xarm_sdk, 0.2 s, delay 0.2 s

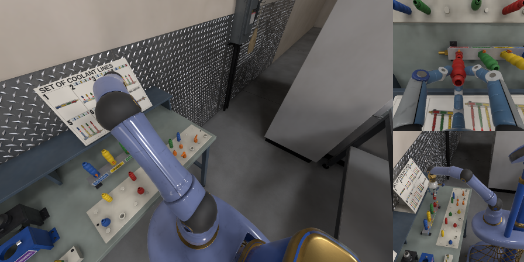R 591 -113 184, -1 0 -100, 49 87 -1, 23, tips 0 -21 145, 17 11 145, -15 9 144. Base. Camera -9 90 729, 43 -52 -74, -77 -64 0
arm.set_servo_cartesian([590.9, -112.9, 184.4, -179.7, -0.4, 150.4])
arm.set_gripper_position(138)
arm.move_thumb(0.0, -21.2, 145.4)
arm.move_index(16.9, 11.3, 145.3)
arm.move_middle(-14.8, 8.8, 144.1)
base.move(0.0, 0.0, 0.0)

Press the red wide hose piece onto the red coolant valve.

arm.set_servo_cartesian([595.3, -111.5, 185.6, -180.0, -0.2, 150.4])
arm.set_gripper_position(49)
arm.move_thumb(0.0, 5.8, 129.9)
arm.move_index(-13.5, -11.2, 120.3)
arm.move_middle(14.2, -8.1, 121.8)
base.move(-0.1, -0.1, 0.0)
